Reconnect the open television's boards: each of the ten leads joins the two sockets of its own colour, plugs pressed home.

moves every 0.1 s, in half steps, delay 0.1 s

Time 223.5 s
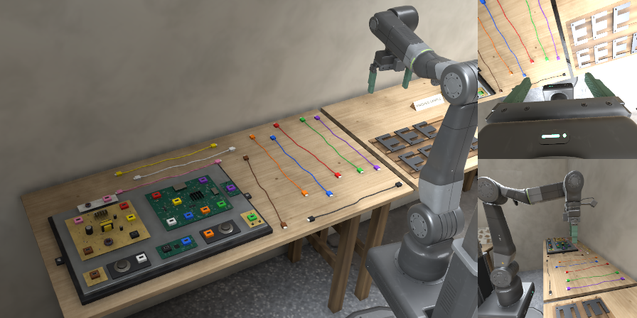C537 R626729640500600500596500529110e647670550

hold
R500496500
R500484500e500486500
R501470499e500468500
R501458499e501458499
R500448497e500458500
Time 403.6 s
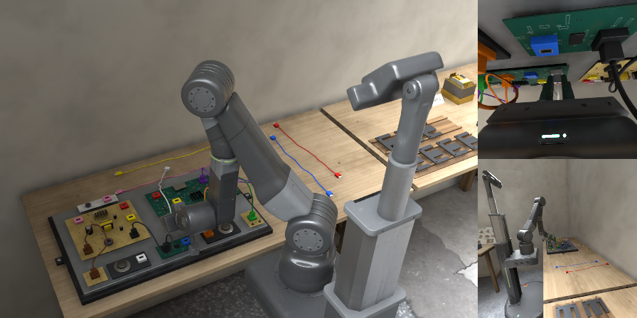C537 R461789551462565566413499451015e492662521

R502498501
hold
hold
hold
R502498501500500500515
hold
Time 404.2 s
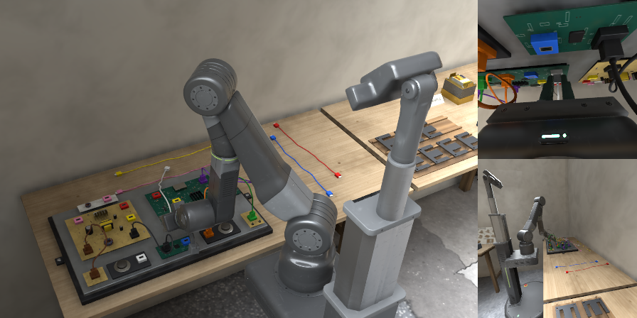C537 R461789551463566565413500451015e493661521

hold
R502498501
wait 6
R502498501
hold
R505490496503500495500
R509476487505500487500
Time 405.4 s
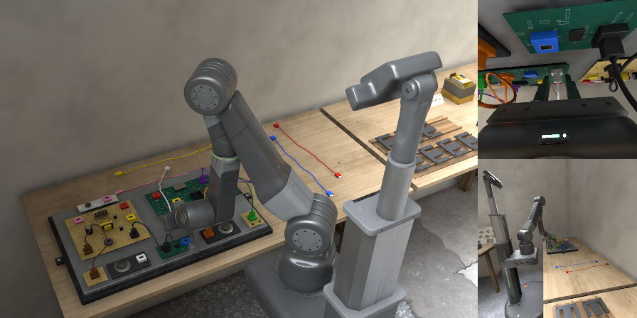C537 R461789551463566565413500451030e494660521

R513462480502500479500
R516454479497500471500
R517448482488502471500
R514446487477504479500
R511450492470506488500
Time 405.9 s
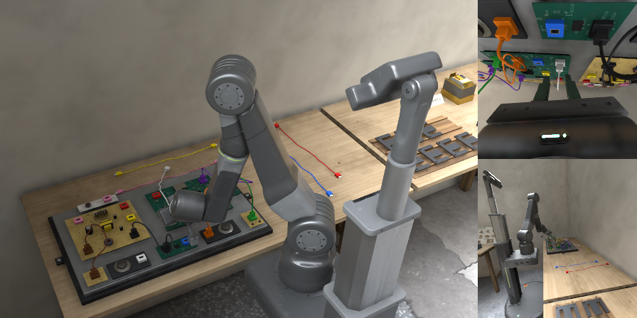C537 R464779547478574564414517451030e508651508

R511454497465506497500
R509456500467510507500
R508454502471514516500
R509456505478520520500
R509456509486526522500
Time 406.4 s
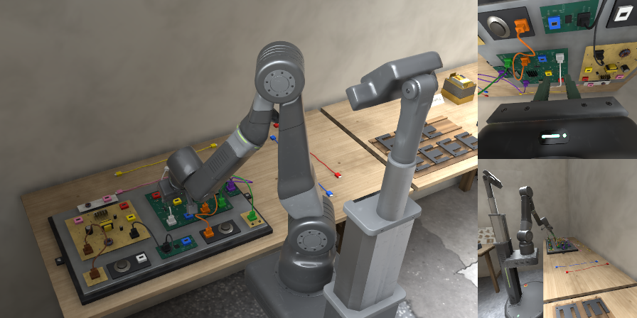C537 R466766546480589541411501454030e532642507

R506458510492530523500
R506460510495530522500
R505462512496530520500
R504464514496530520500
R503464515495532522500
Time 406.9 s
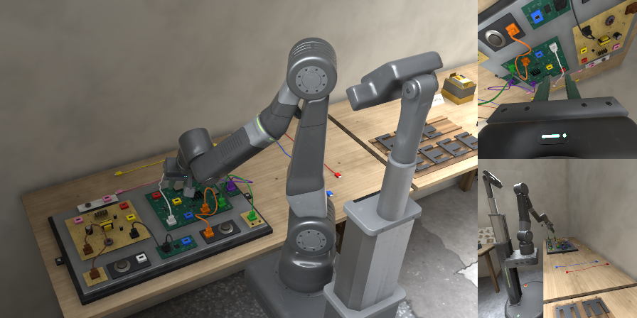C537 R468755548471587539405478480030e547640506

R502464517495532522500
R501466519493530521500
R500468521494530520500
R501470523494532520500
R500472525494532520500
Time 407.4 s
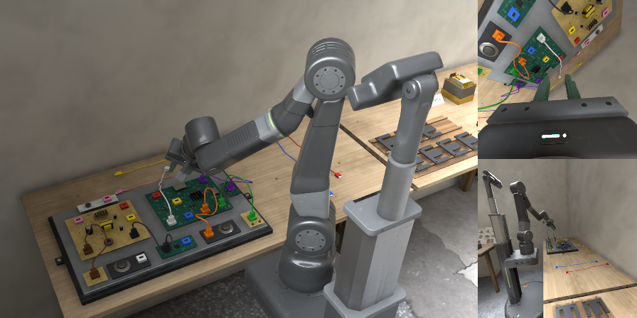C537 R468745553466583544410459510030e555639505

R499474527494532520500
R497476530492532519500
R496480532493532517500
R497484535493532517500
R496486534493532517500
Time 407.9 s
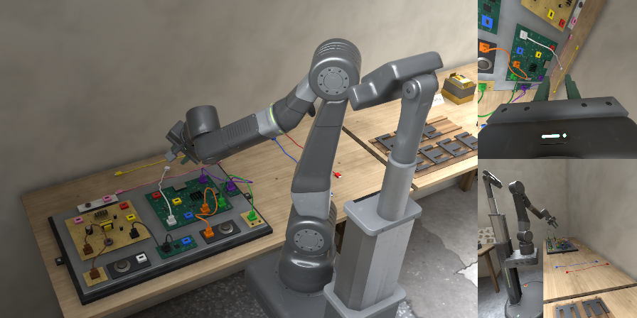C537 R468738560466580549426445539030e557639505

R495488536493534517500
R494492537494534515500
R494492540494534515500
R494496537493532517500
R493496539493532517500
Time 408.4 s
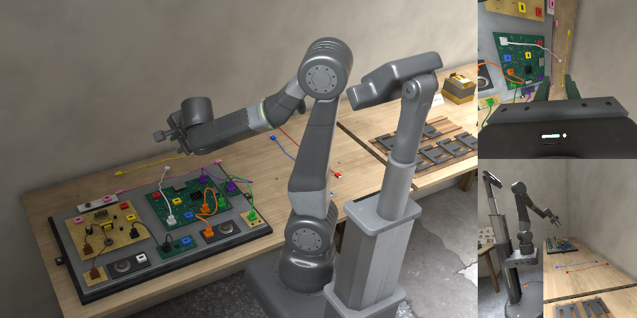C537 R466736570470579554451439562030e552639506

R493498539494534515500
R493500539494534515500
R493502539494534515500
R492504541494534515500
R490506540495534518500
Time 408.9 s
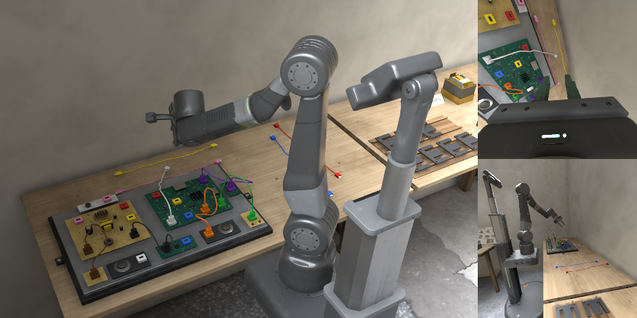C537 R464736581476578557483438577030e544640510

R491506538495534518500
R491506538496532516500
R490508540496532516500
R490508540495534518500
R491510538497534519500
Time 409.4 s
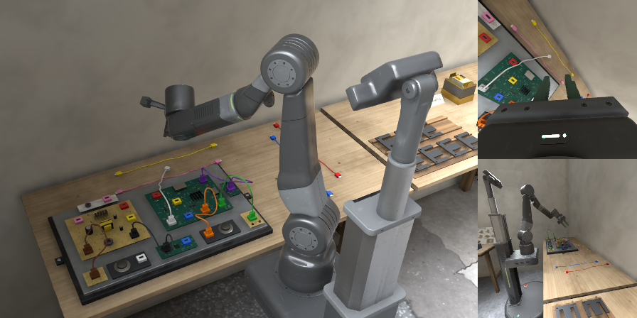C537 R461738592483578560518443580030e534642515

R491510538498532517500
R488510539498532517500
R488512539497532519500
R489514537499532520500
R489514537499532520500
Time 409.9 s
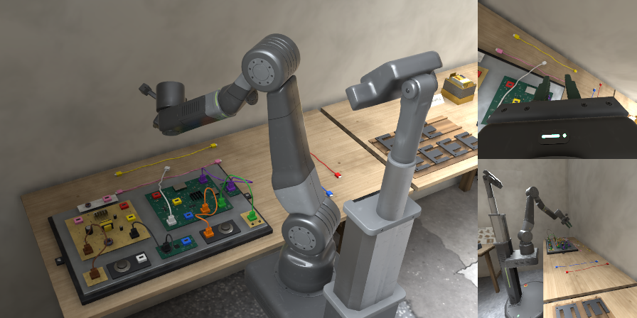C537 R457741603489578562551451571030e525645522

R489516537500532518500
R491516538500534518500
R489518537499534520500
R488520535499532520500
R490522536501532519500
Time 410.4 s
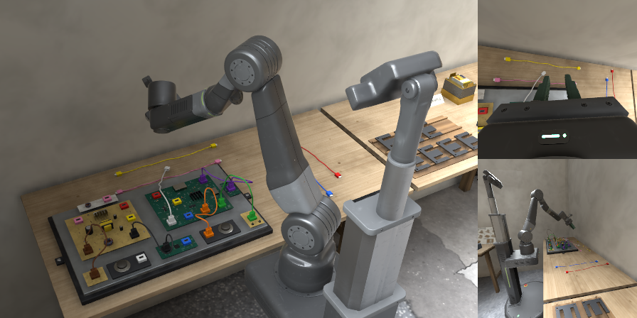C537 R454746614495577563578464550030e516650529

R491524534501532519500
R490530531501532519500
R492534528501532519500
R492540523500532518500
R496544516500532518500
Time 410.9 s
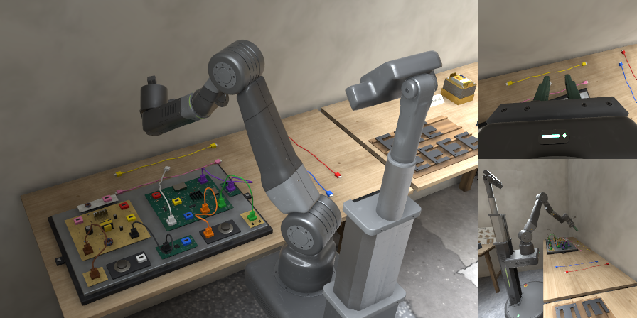C537 R450754623501576564595479523030e506657537

R500548509500534518500
R501552503500534516500
R500556500500534516500
R501566498501530514500
R503582499502522510500
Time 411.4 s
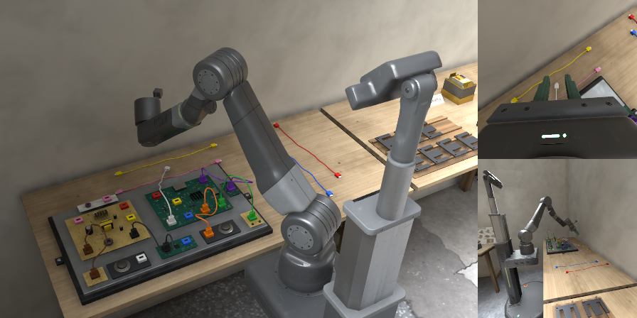C537 R449768625509578562600495492030e497665543

R503590499502512505500
R503588499
R503574499499500502500
R503552499499500502500
R503530499
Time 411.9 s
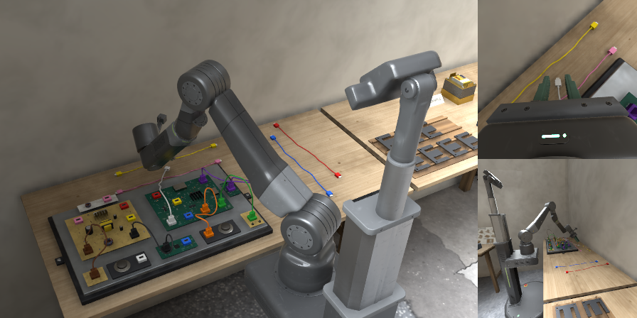C537 R449791625513578562598500481030e487677550

R504512497
R501502498
hold
hold
hold
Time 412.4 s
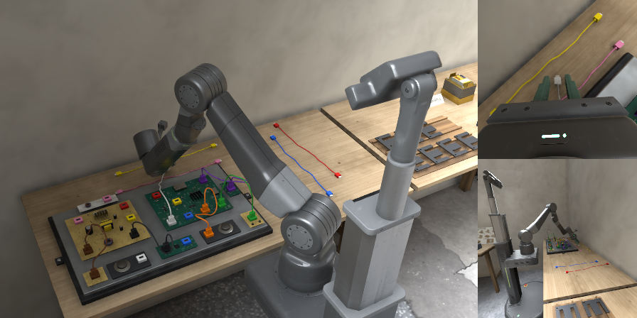C537 R449795625512578562598500480030e486679552

hold
R504496497
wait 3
R500510500492498502500
R499524502486496504500
R502526501487498502500
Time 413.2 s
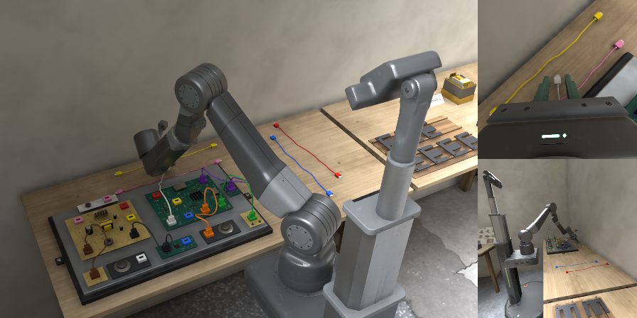C537 R449796625511579560598500481030e486679552

R503520499
R503512499497500501500
hold
hold
R503498499500500500470
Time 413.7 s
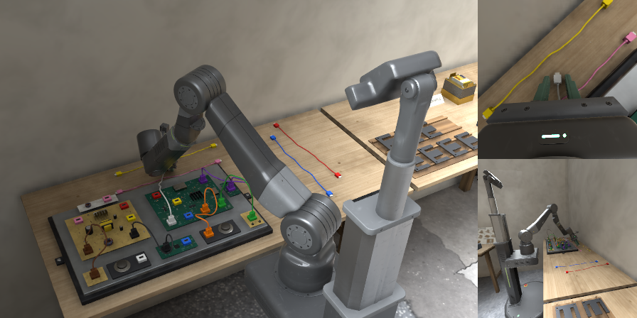C537 R449801625510583555598500482030e485682554

hold
hold
hold
hold
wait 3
R502480496500498500500
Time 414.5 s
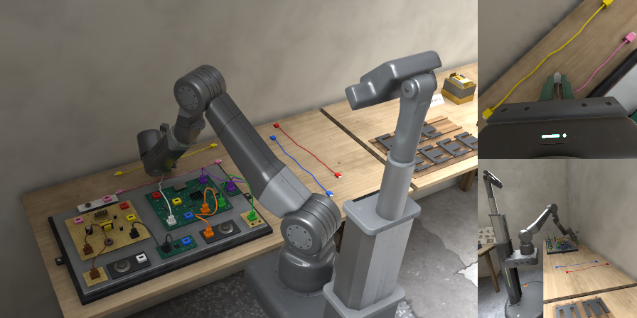C537 R449801625510583555598500482015e485682554

R502460492501494498500
R503442486501486494500
R503432481502478488500
R504428480501472485500
R505428478502468483500
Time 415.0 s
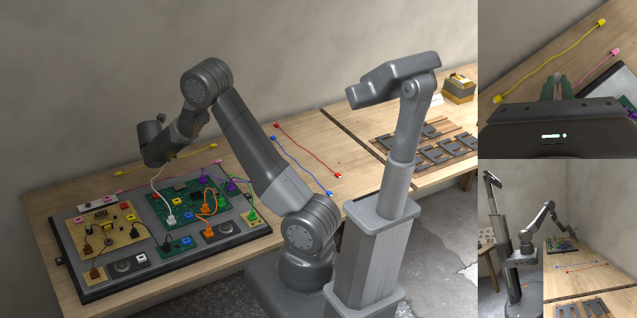C537 R449788622508582557600494495015e490674549

R507428479504468484500
R507428479505468482500
R506426480505468482500
R506424480507468483500
R507426479507468483500
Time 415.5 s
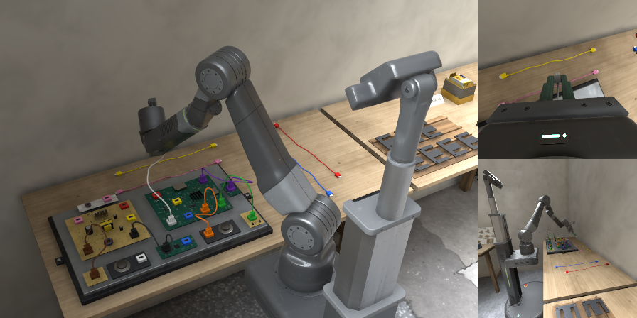C537 R450768617502579562594478525015e500662539

R507430474507466483500
R507440465505468482500
R507450456505468482500
R510460451506468480500
R509466448504470480500
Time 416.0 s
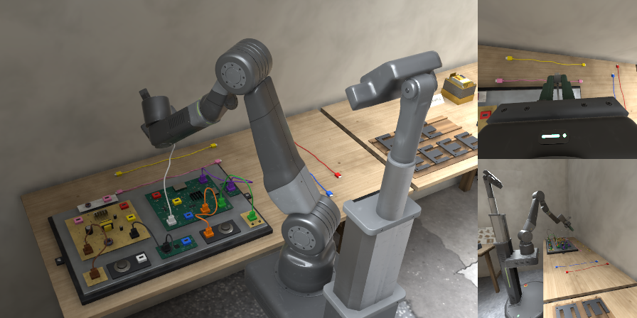C537 R452752607495575566577461550015e512652529

R508472447504470480500
R508476447503468481500
R509480448503468481500
R509482446504470480500
R506484446504470480500
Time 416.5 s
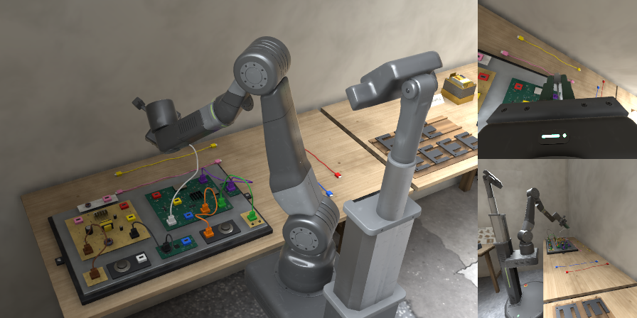C537 R454745593490574567550446568015e521646520

R506484446504468480500
R508486447504468480500
R506488446505468482500
R505490448505470482500
R505490448506470480500
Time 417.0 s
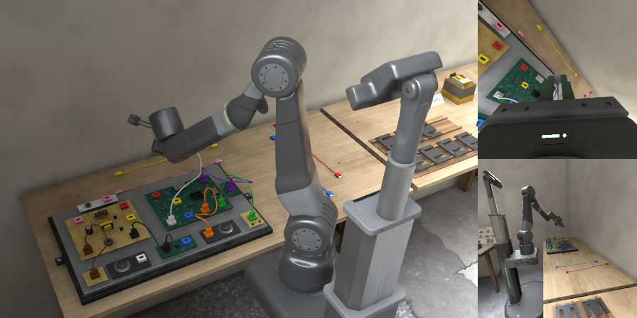C537 R455742578483573566517436575015e530643513

R502492449506468480500
R502492449507468483500
R502492449507468483500
R502494449507468483500
R500496450507468483500
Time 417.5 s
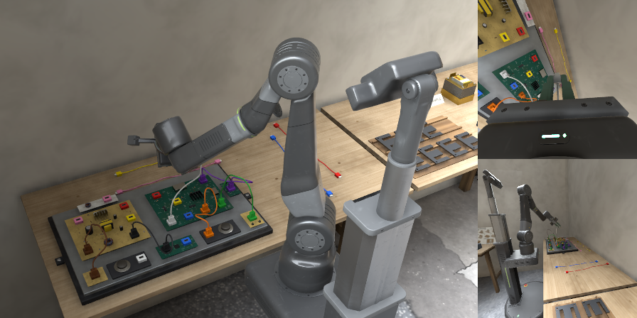C537 R455739564476572565483431570015e537641508

R500496450508468481500
R500494450509468482500
R501496451508468484500
R501498451508468484500
R499498452509468482500
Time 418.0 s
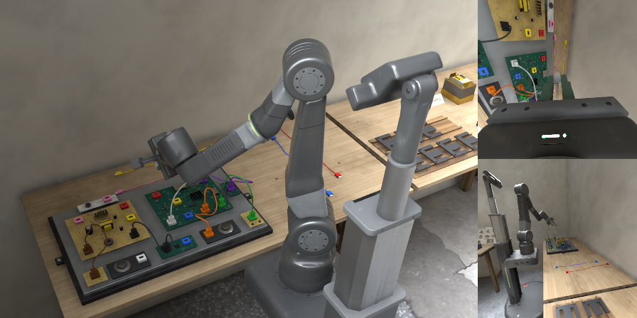C537 R455738550468571563452431554015e543640505

R497498451509468482500
R497498451508468484500
R496500452510468485500
R496500452510468485500
R494502452511468483500
